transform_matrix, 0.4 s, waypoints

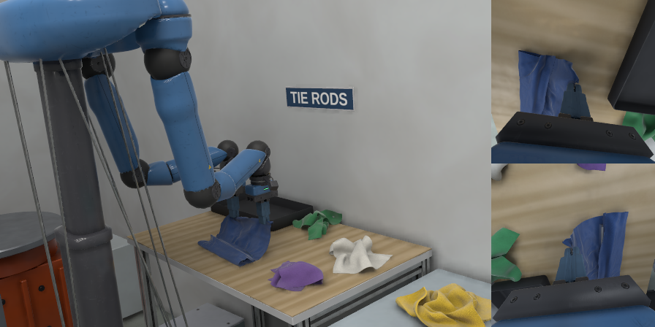R 449 -65 965, 0 0 -100, -100 2 0, 3. L 457 110 950, 0 0 -100, 100 -2 0, 2. Base. Camera -632 -1452 1544, 58 78 -22, 79 -61 -9
right matrix: -0.020 -1.000 0.003 0.449 -1.000 0.020 -0.001 -0.065 0.000 -0.003 -1.000 0.965; gripper: 0.003
left matrix: 0.022 1.000 0.003 0.457 1.000 -0.022 0.001 0.110 0.001 0.003 -1.000 0.950; gripper: 0.002
base: 0.000 0.000 0.000

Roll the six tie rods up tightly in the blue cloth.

right matrix: -0.020 -1.000 0.000 0.432 -1.000 0.020 -0.001 -0.065 0.001 0.000 -1.000 0.980; gripper: 0.006
left matrix: 0.022 1.000 0.000 0.443 1.000 -0.022 0.001 0.111 0.001 0.000 -1.000 0.963; gripper: 0.003
